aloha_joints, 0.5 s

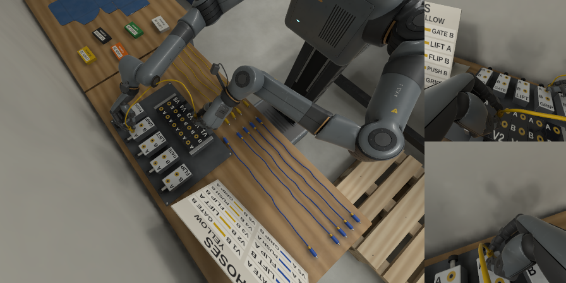R joints 55 36 -42 55 56 -44 72, 814 -223 74, 22 64 -74, 82 -53 -22, 1, tips 18 34 123, 24 58 125, 6 45 63, -14 43 56. L joints 64 43 -74 113 26 -73 144, 601 -51 148, 28 -61 -74, -81 -57 16, 0, tips 12 -37 123, 24 -57 125, 6 -45 63, -14 -43 57. Torso joints 633. Base. Camera 729 240 754, -18 -29 -94, -78 62 -5
[1.111, 0.742, -1.286, 1.977, 0.453, -1.275, 2.507, 0.00, 0.012, -0.037, 0.123, 0.024, -0.057, 0.125, 0.006, -0.045, 0.063, -0.014, -0.043, 0.057, 0.955, 0.630, -0.738, 0.955, 0.978, -0.777, 1.264, 0.01, 0.018, 0.034, 0.123, 0.024, 0.058, 0.125, 0.006, 0.045, 0.063, -0.014, 0.043, 0.056, 0.633, 0.000, 0.000, 0.000]

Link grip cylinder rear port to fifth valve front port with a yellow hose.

[1.121, 0.747, -1.293, 1.975, 0.462, -1.270, 2.511, 0.00, 0.016, -0.047, 0.120, 0.023, -0.047, 0.121, 0.006, -0.045, 0.063, -0.013, -0.043, 0.057, 0.955, 0.620, -0.741, 0.936, 0.980, -0.769, 1.256, 0.00, 0.020, 0.052, 0.117, 0.023, 0.040, 0.118, 0.006, 0.045, 0.063, -0.014, 0.043, 0.056, 0.632, 0.000, 0.000, 0.000]
